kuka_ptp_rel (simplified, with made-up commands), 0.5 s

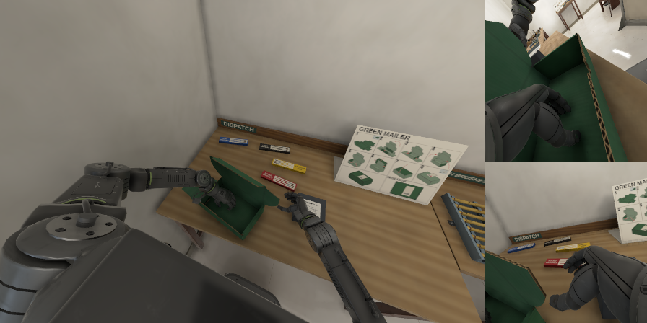R joints 4 22 -39 105 9 -33 77, 464 0 128, 16 77 -62, 98 -20 0, 50, tips 13 8 104, 18 70 105, 3 71 105, -11 71 102, -23 73 92. L joints 38 56 -82 85 109 -36 -78, 393 240 14, -3 -1 -100, -19 98 0, 36, tips 13 -13 104, 18 -59 104, 3 -64 104, -10 -69 102, -23 -70 92. Torso joints 864. Base. Head 24 49. Camera 120 32 731, 60 26 -76, 40 -92 0

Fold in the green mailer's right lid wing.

R: PTP_REL {A1 1.05, A2 -3.86, A3 -0.69, A4 -2.48, A5 -3.21, A6 -0.59, A7 0.35}
R: GRIP(50.2)
L: PTP_REL {A1 -0.05, A2 0.01, A3 0.04, A4 -0.02, A5 0.04, A6 0.00, A7 -0.08}
L: GRIP(40.2)
L: SET_thumb({thumb_x 0.2, thumb_y 10.8, thumb_z 1.9})
L: SET_index({index_x 0.0, index_y -5.2, index_z 0.2})
L: SET_middle({middle_x 0.1, middle_y -3.3, middle_z 0.8})
